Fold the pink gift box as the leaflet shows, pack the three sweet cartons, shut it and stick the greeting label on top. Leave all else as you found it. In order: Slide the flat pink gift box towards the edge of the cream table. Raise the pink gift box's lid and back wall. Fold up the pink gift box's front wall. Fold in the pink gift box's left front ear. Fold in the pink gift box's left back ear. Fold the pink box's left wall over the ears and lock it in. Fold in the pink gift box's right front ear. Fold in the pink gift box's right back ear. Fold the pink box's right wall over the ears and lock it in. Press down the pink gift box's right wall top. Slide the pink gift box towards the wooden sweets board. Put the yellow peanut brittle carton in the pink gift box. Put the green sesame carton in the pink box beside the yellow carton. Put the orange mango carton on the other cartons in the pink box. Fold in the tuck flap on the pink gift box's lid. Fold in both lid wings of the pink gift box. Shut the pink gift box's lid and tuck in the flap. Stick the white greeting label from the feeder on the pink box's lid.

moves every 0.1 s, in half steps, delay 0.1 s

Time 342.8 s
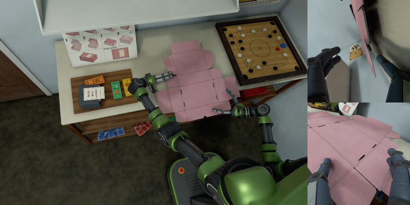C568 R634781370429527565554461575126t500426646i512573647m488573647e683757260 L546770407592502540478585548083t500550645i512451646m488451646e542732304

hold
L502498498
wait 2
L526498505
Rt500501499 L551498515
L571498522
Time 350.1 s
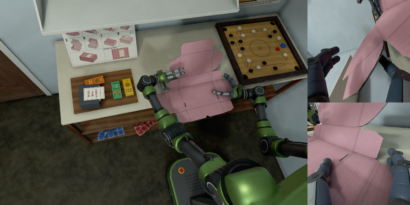C568 R636782401424519563563494578126t500426645i512573647m488573646e684756295 L563755405593479529503585552087t500552646i512449646m488449646e549736304

hold
hold
R502498500m500497502 L449502485
R502480500504500494500 L400504467
R498460498518492493500 L377500442496498500500
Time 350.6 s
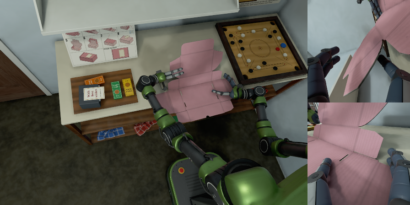C568 R636782401425520563563494577126t500428646i512573647m488573647e684757294 L560756404593479529503585552087t500552646i512449646m488449646e548735304

R490444493532482494500t500502500i500498500m500497500 L400496423492496502500
R487450489540476494500t500501500i500495502m500497501 L463494408484492505500
R487466487542472494500t500495498i500499500m500500499 L521496403480490509500
R487478489544470494500t500500499i500497501m500499500 L565500401474488509500
R485484489548466494500t500496498i500502499m500503498 L592506395472484509500
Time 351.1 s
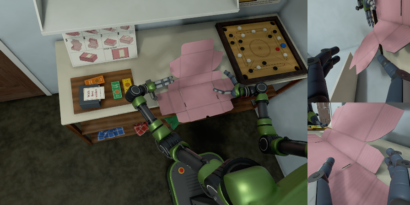C568 R634773399417509555551473582121t500432647i512570648m488569648e684756296 L548756387592485536498590544087t500552646i512448646m488449646e545742292

R481484489554462495500t500504501i500497501m500499501 L606512387468480508500
R479484487556460495500t500498499i500501499m500501499 L612518380467478510500
R479480487558458493500t500506501i500496501m500496501 L613520376467478510500
R477478487556458493500t500512502i500491502m500490502 L613522376468478508500
R477480487556458493500t500499499i500499499m500498499 L611522376468478508500
